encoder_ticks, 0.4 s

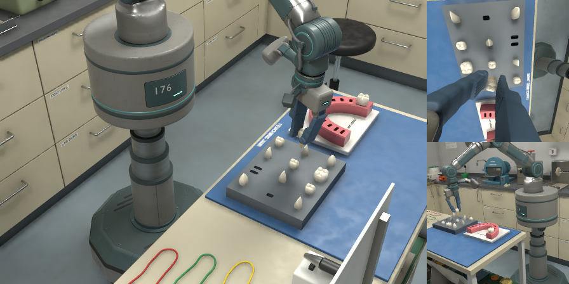R joints -4 49 73 0 63 -85, 683 50 1009, -9 0 -100, -100 2 9, 21. Torso joints 255. Base. Camera 1409 -688 1767, -65 45 -61, 57 82 0
1999,2600,2875,2050,2770,1083,21,255,0,0,2048

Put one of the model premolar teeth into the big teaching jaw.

1912,2564,2941,2082,2737,1324,13,255,0,0,2048
